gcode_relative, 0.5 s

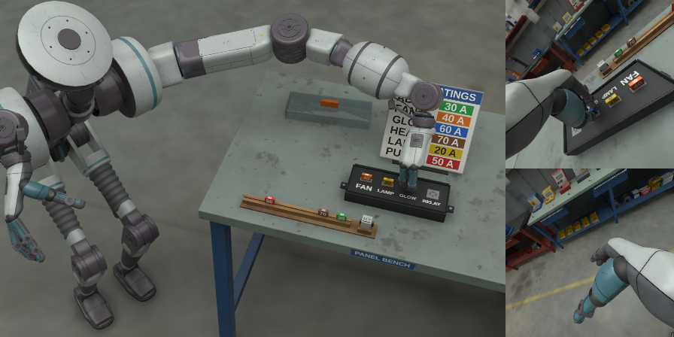R 568 -281 332, 70 41 -59, 22 -90 -37, 119, tips 21 -14 152, 30 130 154, 6 130 155. L 839 646 70, 13 3 -99, -52 85 -4, 3, tips 21 -48 153, 34 -71 154, 8 -71 153. Base. Camera 1579 -543 1494, -54 44 -72, 64 77 -1

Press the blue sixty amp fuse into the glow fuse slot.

T2 G91 G1 X0.9 Y1.3 Z-8.0 A0.0 B0.0 C0.0 S0.0
T2 M100 (thumb) 0.9 -1.4 -1.2
T2 M100 (middle) -0.1 1.0 -1.0
